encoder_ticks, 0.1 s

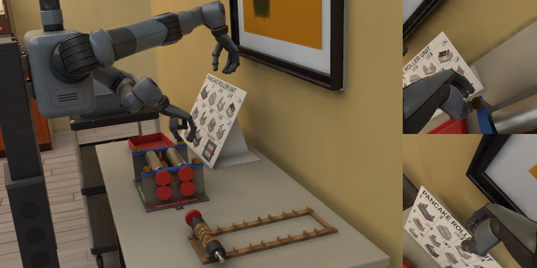R joints 100 10 -78 46 90 -79 52, 662 130 311, -37 0 -93, 93 10 -37, 27, tips 17 25 124, 25 69 125, 6 69 124, -15 69 121. L joints 48 26 -82 121 12 -101 99, 419 -58 124, 1 0 -100, -100 -5 -1, 16, tips 11 -39 120, 26 -72 124, 6 -72 125, -13 -40 66. Torso joints 766. Base. Camera -104 -1621 666, 34 89 -31, 92 -38 -8
3191,2162,1159,2573,3067,1153,2637,27,17,25,124,25,69,125,6,69,124,-15,69,121,2589,2343,1119,3420,2179,893,3172,16,11,-39,120,26,-72,124,6,-72,125,-13,-40,66,766,0,0,2048

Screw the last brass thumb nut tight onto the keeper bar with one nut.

3187,2188,1160,2614,3064,1155,2653,27,17,25,124,26,68,124,6,70,125,-14,70,121,2592,2313,1113,3413,2179,879,3184,36,28,-18,124,26,-72,124,6,-72,124,-13,-40,66,766,0,0,2048
